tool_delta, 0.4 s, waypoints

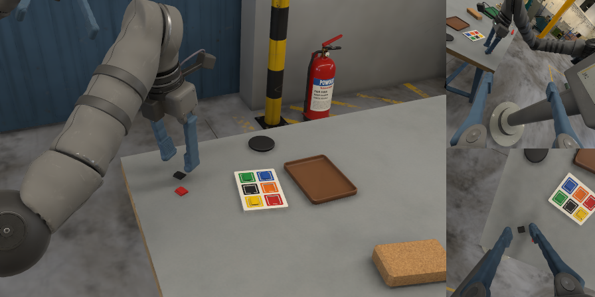R -78 473 684, 10 98 14, 79 1 -61, 40. L -325 296 896, 20 41 -89, -84 -40 -38, 124. Camera 516, 0 56 83, 100 0 0

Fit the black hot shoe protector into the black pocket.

R501500507500500495500 L500500500
